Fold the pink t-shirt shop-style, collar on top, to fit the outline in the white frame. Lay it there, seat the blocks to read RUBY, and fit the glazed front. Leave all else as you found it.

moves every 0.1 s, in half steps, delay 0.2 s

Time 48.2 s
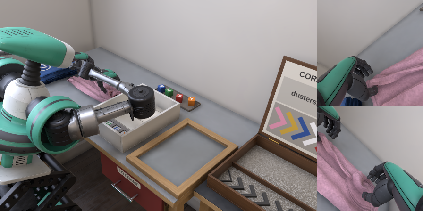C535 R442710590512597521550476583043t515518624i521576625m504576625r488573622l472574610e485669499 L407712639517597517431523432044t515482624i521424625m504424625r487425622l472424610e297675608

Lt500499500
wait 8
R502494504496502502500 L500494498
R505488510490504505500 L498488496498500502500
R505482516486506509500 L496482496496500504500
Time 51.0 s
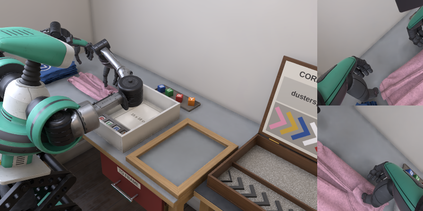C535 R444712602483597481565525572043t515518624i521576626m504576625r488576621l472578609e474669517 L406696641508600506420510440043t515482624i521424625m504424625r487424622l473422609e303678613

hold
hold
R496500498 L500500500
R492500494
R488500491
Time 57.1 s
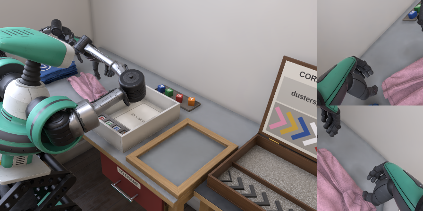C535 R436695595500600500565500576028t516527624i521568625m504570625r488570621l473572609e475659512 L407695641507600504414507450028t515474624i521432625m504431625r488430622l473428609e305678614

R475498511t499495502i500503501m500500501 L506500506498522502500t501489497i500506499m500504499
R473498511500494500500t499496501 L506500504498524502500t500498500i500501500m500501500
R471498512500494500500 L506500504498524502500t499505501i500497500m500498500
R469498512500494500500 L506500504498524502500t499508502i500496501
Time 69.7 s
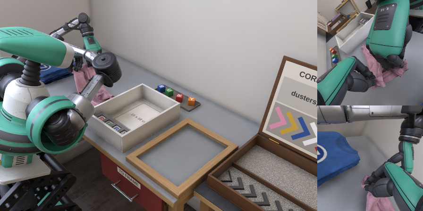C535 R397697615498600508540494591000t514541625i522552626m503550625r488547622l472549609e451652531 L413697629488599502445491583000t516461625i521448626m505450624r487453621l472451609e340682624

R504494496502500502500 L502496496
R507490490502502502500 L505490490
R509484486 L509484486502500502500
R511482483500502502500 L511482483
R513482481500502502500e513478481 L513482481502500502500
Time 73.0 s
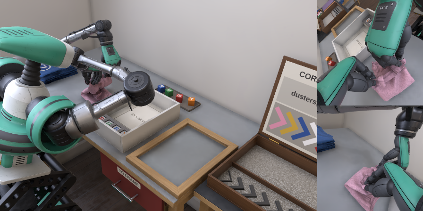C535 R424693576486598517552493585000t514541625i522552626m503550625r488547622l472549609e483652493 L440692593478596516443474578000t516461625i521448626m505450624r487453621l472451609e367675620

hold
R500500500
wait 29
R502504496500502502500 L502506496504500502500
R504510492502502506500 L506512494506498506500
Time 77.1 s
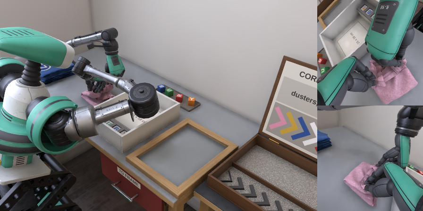C535 R426700572475595521559497581000t514541625i522552626m503550625r488547622l472549609e488659485 L443700589467590529445457571000t516461625i521448626m505450624r487453621l472451609e373673617

R505526490503504510500 L506524492510498507500
R506522492502504508500 L506524494508498508500
R504518494502504506500 L504520496506500506500
R504516496502504506500 L504516496506500504500
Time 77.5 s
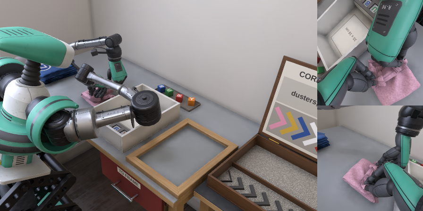C535 R428706570470592524561499579000t514541625i522552626m503550625r488547622l472549609e489664481 L444705588461585535447449567000t516461625i521448626m505450624r487453621l472451609e377674615

hold
R500504498 L500504498502500502500
hold
hold
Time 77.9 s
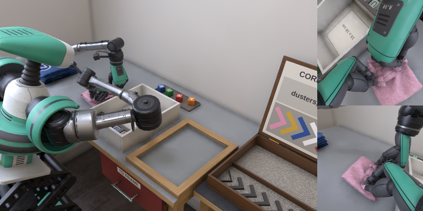C535 R428708570468591525562500578000t514541625i522552626m503550625r488547622l472549609e490666479 L445707587459584537448446566000t516461625i521448626m505450624r487453621l472451609e379674614

L500498500
Rt506536481i496478490m501492496r500502500l500502501 Lt504463480i498522490m500506497r500498501l500498500
Rt503516492i498494496m501503498r499511501l499510502 Lt502482491i499506497m499496499r500491501l499493501
Rt501492499i499511500m501515501r500515501l499517501 Lt500507498i500489499m499485501r499482501l499483501
Rt501482500i499517500m501512500r500516500l500517500 Lt500517500i500484499m500487500r500482500l500482500
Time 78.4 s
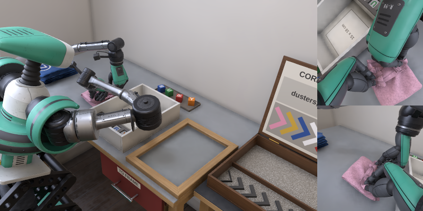C535 R428708569468591525562500578000t514541625i522552626m503552625r487551622l472552610e490666479 L445707588459583537448445566000t515460625i521446627m504448624r487450622l472448610e379674614

Rt501479500i499519499m500516500r501510499l501510499 Lt500520501i500483499m500486501
Rt500488500i500510499m500508500r500508499l501507499 Lt500512501i500491500r501493499l501493499
Rt500497500i500502499r500505500 Lt500503500i500498500m500496501
Ri500499500 Li500501500
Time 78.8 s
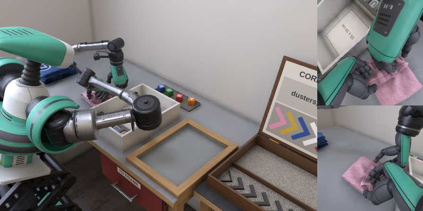C535 R428708569468591525562500578032t515523624i521571625m504570625r488567621l472569610e490666479 L445707588459583537448445566032t515477624i521429625m504431625r487432622l472430609e379674614

Li500501500
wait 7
R502494496498500498500 L502494496
R504486494 L506488494498498498500
R504482494498500498500 L508482492496498496500
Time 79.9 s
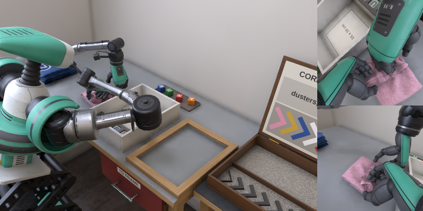C535 R428708569468592525562500578032t515524624i521570625m504570625r487570622l472572609e490666479 L445707587459583537448445566032t515476624i521430625m504430626r488430621l472428609e379674614

R504480494498498496500e498482494 L506480494494500496500
R504478496498498496500e496478496 L504478498494500494500
R502474498496498494500 L504474502494498492500
R500472502494496492500 L500468508493494488500
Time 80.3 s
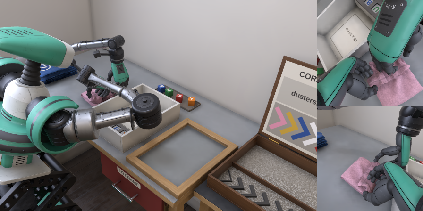C535 R429704568470593523562500579032t515524624i521570625m504570625r487570622l472572609e489662478 L446703586461586534446449567032t515476624i521430625m504430626r488430621l472428609e379673614

R498466506493492488500 L497460514491490484500
R496464508491490488500 L491454524487488481500e461490520
R497460510491490486500 L490450533487488479500
R497462512491488486500 L488448539487488479500
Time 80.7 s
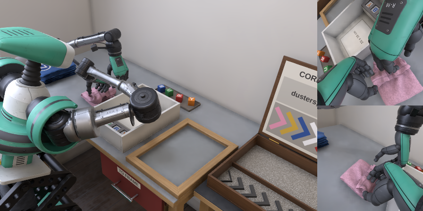C535 R429697569475595518558500581032t515524624i521570625m504570625r487570622l472572609e488658481 L446696588469591526438459567032t515476624i521430625m504430626r488430621l472428609e375672616

R495466512491488486500 L484452543487486479500
R495474514491486486500 L482460545487484481500
R495482516493482488500 L480466547491482482500
R497488518495478490500 L478472547493478486500
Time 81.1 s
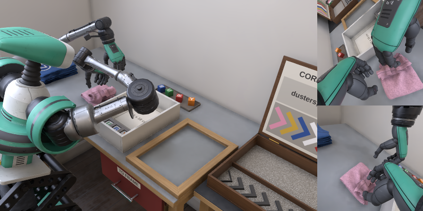C535 R429691571483598510551500586032t515524624i521570625m504570625r487570622l472572609e486653486 L444686596481597515426476563032t515476624i521430625m504430626r488430621l472428609e365672620

R499490518498474492500 L474474545495474490500
R497490520500472492500 L470476548498472492500
R495490522500472494500 L464476548498472492500e444492509
R495492524500472494500 L459478550498472492500
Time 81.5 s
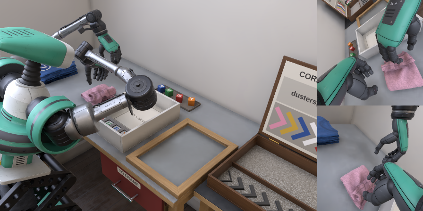C535 R429689575488599505535499594032t515524624i521570625m504570625r487570622l472572609e485653489 L439681606487599509415484550032t515476624i521430625m504430626r488430621l472428609e355672623

R495494524500472494500 L455480550498472492500
R495494526500474492500 L453482553498472494500
R495494528500476494500 L451484553496474494500
R495496528500476494500 L451486551498476494500
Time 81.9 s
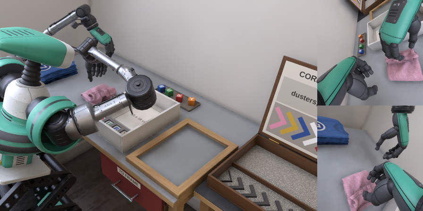C535 R428687580492600502516499599032t515524624i521570625m504570625r487570622l472572609e484654492 L430677616491599505406490533032t515476624i521430625m504430626r488430621l472428609e343672624

R493498526500476494500 L449488551498476494500
R493496526500478494500 L448490549498478494500
R493496526500478496500 L448492547498480494500
R495498524500480496500 L452494545498480494500e445498489
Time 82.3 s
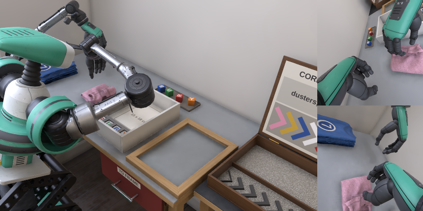C535 R427687586496600501500499600032t515524624i521570625m504570625r487570622l472572609e483655497 L420675626495600502401495516032t515476624i521430625m504430626r488430621l472428609e331673623

R495500524500482496500 L454496542498482496500
R497498522500486496500 L458496536498484496500
R497500518500488496500 L464498532500486496500
R499500510500492498500 L477500519
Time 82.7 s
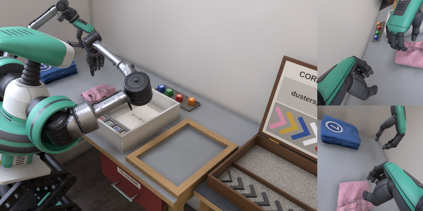C535 R426687591499600500487500599032t515524624i521570625m504570625r487570622l472572609e481656501 L410674634499600500400499504032t515476624i521430625m504430626r488430621l472428609e321673621

hold
R500498500 L500498500
hold
hold
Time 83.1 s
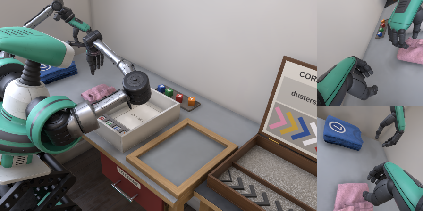C535 R426687592500600500483500599032t515524624i521570625m504570625r487570622l472572609e481656502 L408674637500600500400500500032t515476624i521430625m504430626r488430621l472428609e318673620

hold
R498508502498498498500t500502500i500499500m500498500r500499500l500499500
R496516508496494498500t500503500m500499500
R495526512494492498500t501510498i500496499m500498499
R495530512494492498500t500501500i500501500m500499500
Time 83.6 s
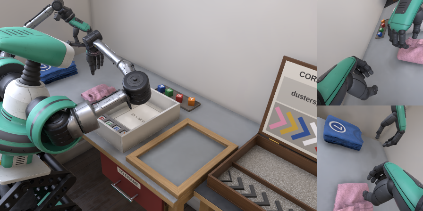C535 R426688593501600498481502598029t515525624i521569625m504569625r488569622l472571609e480657504 L408674637500600500400500500032t515476624i521430625m504430626r488430621l472428609e318673620

R493534512492490498500t500497501i500500501
R493536512492490498500
R493538512492488498500
R495540510494488498500
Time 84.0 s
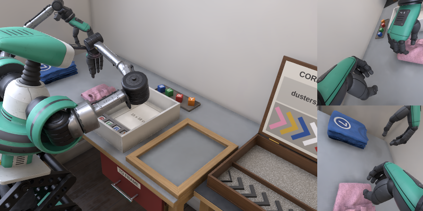C535 R425695595502600493475507597028t515526625i521569626m504568625r488569622l472571609e478659508 L408674637500600500400500500032t515476624i521430625m504430626r488430621l472428609e318673620

R494542508496484498500
R494542506498482498500
R496540504498482498500
R498538504498484500500e500516504
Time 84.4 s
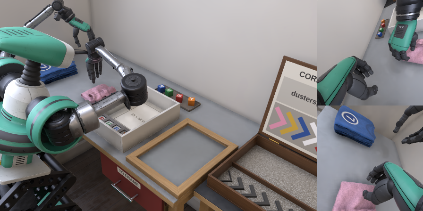C535 R424703597504599490465511593028t515525625i521568626m504568625r488569622l472571609e478664511 L408674637500600500400500500032t515476624i521430625m504430626r488430621l472428609e318673620

R498538502498486500500
R500534500500490500500
R500530498500492500500
R500524498
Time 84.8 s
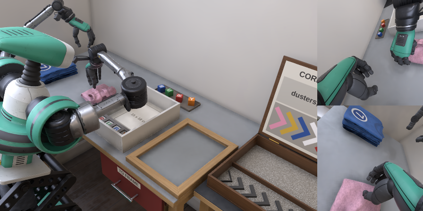C535 R423711597506599489456512589028t515525625i521568626m504568625r488569622l472571609e478667512 L408674637500600500400500500032t515476624i521430625m504430626r488430621l472428609e318673620

hold
R500504500502498500500
hold
R500500500500500500500
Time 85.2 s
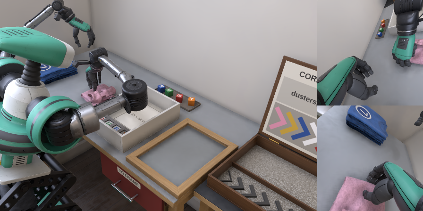C535 R423714597506599489454512588028t515525625i521568626m504568625r488569622l472571609e478669512 L408674637500600500400500500032t515476624i521430625m504430626r488430621l472428609e318673620

hold
hold
hold
R500502498t499500499
R500504498
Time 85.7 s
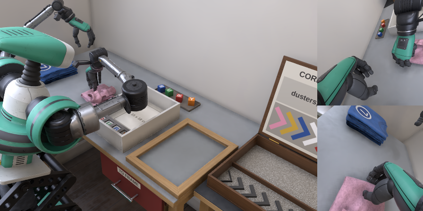C535 R423714597506599489454512588028t515525625i521568626m504568625r488569622l472571609e478669512 L408674637500600500400500500032t515476624i521430625m504430626r488430621l472428609e318673620

R500506498
R500506500
R500506500
R500504500
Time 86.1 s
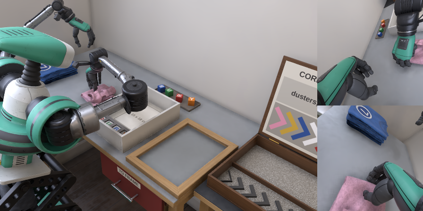C535 R423715597506599489454512588028t515525624i521568626m504568625r488569622l472571609e478670512 L408674637500600500400500500032t515476624i521430625m504430626r488430621l472428609e318673620

R500504498t500500501
hold
Rt501500501
R500502500
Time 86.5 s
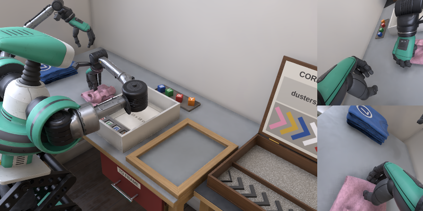C535 R423716597506599489454512588028t515526625i521568626m504568625r488569622l472571609e478670511 L408674637500600500400500500032t515476624i521430625m504430626r488430621l472428609e318673620

R500504500
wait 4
R500504498t501499500
hold
Rt501499499
hold
R500504500
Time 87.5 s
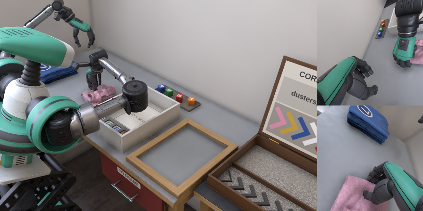C535 R423717597506599489454512588028t515525624i521568626m504568625r488569622l472571609e478670511 L408674637500600500400500500032t515476624i521430625m504430626r488430621l472428609e318673620

hold
hold
Rt501499501
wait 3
Rt500503501i500495500m500496500r500496500l500496500
Rt500504500i500494500m500495500r500495500l500495500
Rt500505500i500493500m500495500r500494500l501495500
Rt500506500i500493500m500495500r500494500l501494500
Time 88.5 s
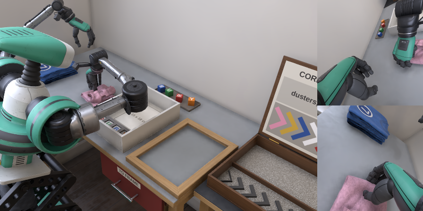C535 R423717597506599489454512588023t515526625i521564626m504565625r488566622l472567609e478670512 L408674637500600500400500500032t515476624i521430625m504430626r488430621l472428609e318673620

R500506500i500493500m500495500r500494500l500495500
Rt500507500i500493500m500495500r500494500l500495500
R502504500t500502499i500493499m500495500r500494500l500495500 L500500500
Ri500492499m500495500r500494500l500495500
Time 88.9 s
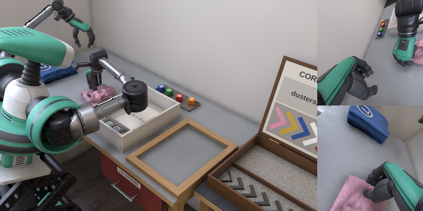C535 R423717597506599489454512588015t514528626i521556626m504559625r487559622l472561609e478670511 L408674637500600501400500500032t515476624i521430625m504430626r488430621l472428609e318673620

Ri500493499m500495500r500494499l500494500
Rm500494500r500494499l500494500
R500504500i500496499m500494500r500494500l500494500
Rm500494499l500495500
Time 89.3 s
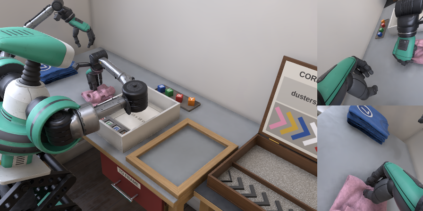C535 R424717597506599489454512588009t515527625i521549625m504553626r487552622l472554610e478670511 L408674637500600500400500500032t515476624i521430625m504430626r488430621l472428609e318673620

Rt501514497i499495498m500497498
Rt503530491i498488495m500493496
Rt505541482i497482491m501490494
Rt506541480i498480489m501489494
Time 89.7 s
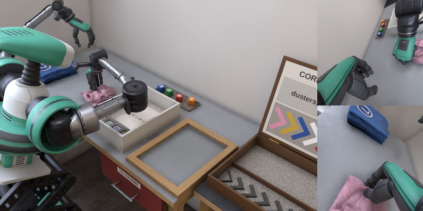C535 R423717597506599489454512588004t514529625i521546624m504549625r487548622l472549610e478670512 L408674637500600500400500500032t515476624i521430625m504430626r488430621l472428609e318673620

R502506500
hold
Rt506539481m497489494
hold
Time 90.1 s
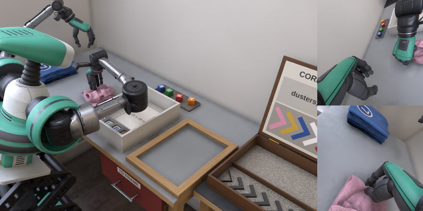C535 R424717597506599489454512588000t514533624i521547625m508549625r487548622l472549610e478670511 L408674637500600500400500500032t515476624i521430625m504430626r488430621l472428609e318673620

R500504500m498488494
Rt506539481m500487494
hold
hold
Rt506539480m500487493
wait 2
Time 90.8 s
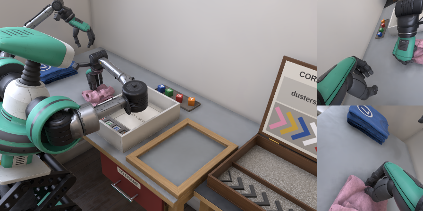C535 R423717597506599489454512588000t514534624i521548625m505549626r487548622l472549610e478670511 L408674637500600500400500500032t515476624i521430625m504430626r488430621l472428609e318673620

hold
Rt507539480
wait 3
R502494500
R504488500
R504480498502502502500
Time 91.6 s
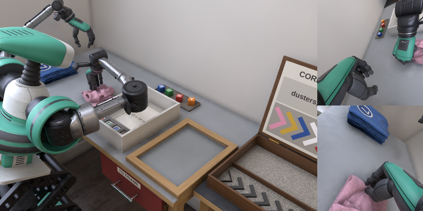C535 R423717597506599489454512588000t513534624i521548625m503549626r487548622l472549610e478670512 L408674637500600501400500500032t515476624i521430625m504430626r488430621l472428609e318673620

R504474498
R504468496502504502500
R506466496502504502500
R506466494504504502500
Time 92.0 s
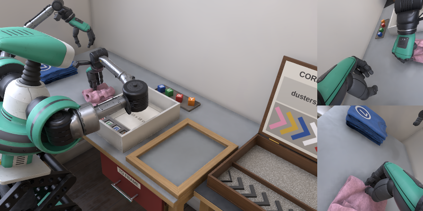C535 R424713597505599490455511588000t513535624i521548625m503549626r487548622l472549610e479669510 L408674637500600500400500500032t515476624i521430625m504430626r488430621l472428609e318673620

R506466492
R505468490502502500500
R505472490502502502500
R505476490502502502500
